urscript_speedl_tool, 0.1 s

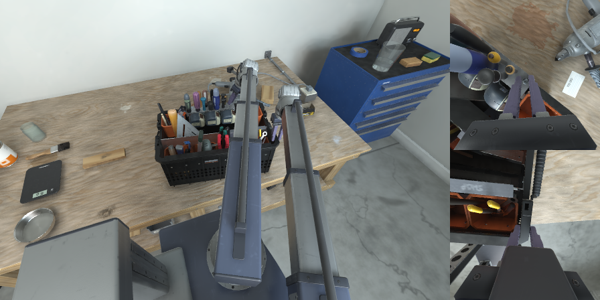R 236 694 627, 0 100 0, 99 0 16, 21. L 32 676 868, -31 92 24, 61 0 79, 15. Camera 934, 0 78 62, 100 0 0

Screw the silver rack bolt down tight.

speedl(in_tool([0.000, 0.001, 0.000, 0.00, 0.00, 0.00]), a=5) # right
rq_move(198) # right
speedl(in_tool([-0.002, -0.004, 0.000, 0.67, 0.00, -1.60]), a=5) # left
rq_move(207) # left
